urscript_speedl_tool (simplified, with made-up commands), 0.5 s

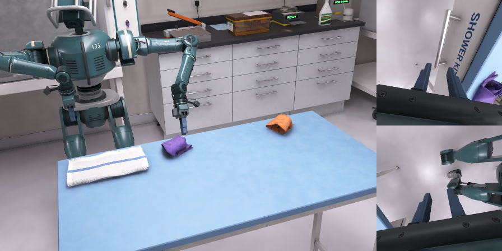R -561 711 1552, -5 99 15, -28 -16 95, 33. L -64 839 1591, 8 81 -57, 22 -58 -79, 33. Base. Camera 1648, -2 45 89, 100 5 0

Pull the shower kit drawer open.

right: speedl(in_tool([0.000, 0.000, 0.000, 0.00, 0.00, 0.00]), a=5)
right: rq_move(179)
left: speedl(in_tool([0.037, -0.017, 0.046, -0.17, -0.04, 0.02]), a=5)
left: rq_move(179)
set_base([0.000, 0.000, 0.000])
